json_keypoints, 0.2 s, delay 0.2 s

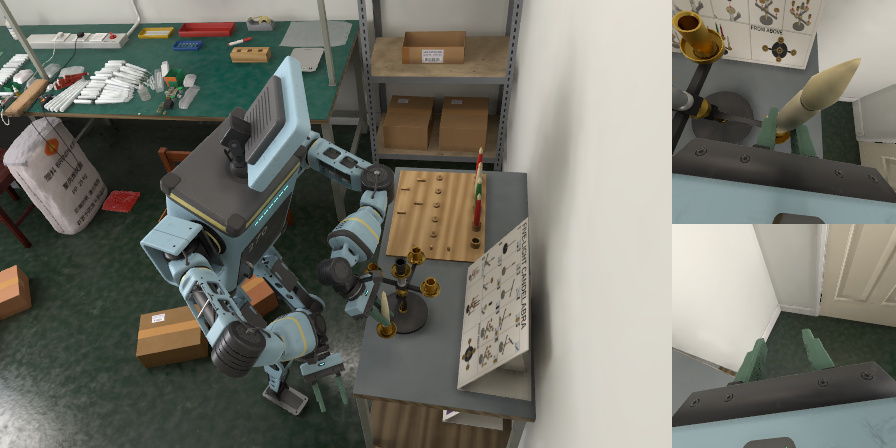R 488 -316 61, 61 -58 -54, -69 -72 -1, 50. L 539 -85 182, 63 10 -77, 16 -99 0, 18. Base. Camera 950 -772 1445, -41 54 -73, 86 49 -12
{"right": {"points": [413.9, -246.8, 124.9, 511.8, -290.9, 60.9, 463.5, -341.8, 60.4]}, "left": {"points": [463.6, -97.3, 274.4, 542.5, -103.8, 182.3, 536.4, -66.0, 182.3]}, "base": [0.0, 0.0, 0.000]}

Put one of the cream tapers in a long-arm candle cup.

{"left": {"points": [463.0, -97.3, 268.3, 541.4, -101.0, 176.2, 536.2, -69.0, 176.1]}}
